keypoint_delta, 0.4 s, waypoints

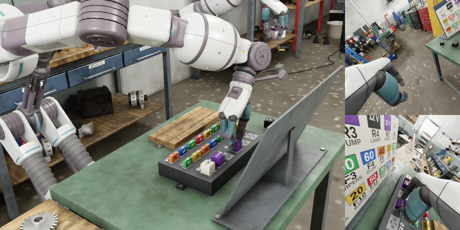R 152 548 991, -1 100 0, -65 -1 -76, 12, tips 21 34 153, 24 77 155, 9 56 78. L 410 401 1638, 0 100 -1, -78 1 62, 8, tips 21 -38 153, 24 -78 155, 9 -55 92. Base. Camera 620, -2 42 91, 100 5 0

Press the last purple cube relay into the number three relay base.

R500481500502499503497499496t500499499i500502500m500500500 L500500500504501497496501503t500500499i500500500m500500499 B500500500
